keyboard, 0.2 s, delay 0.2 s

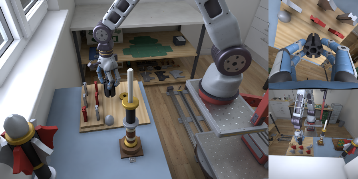R -117 554 734, 0 100 -1, -64 1 76, 40, tips 18 -28 147, 18 29 146, -18 29 147, -18 -29 147. Base. Camera 686, 0 63 78, 100 -1 0

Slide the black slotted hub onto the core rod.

> d4 r28 s7 q3 x3
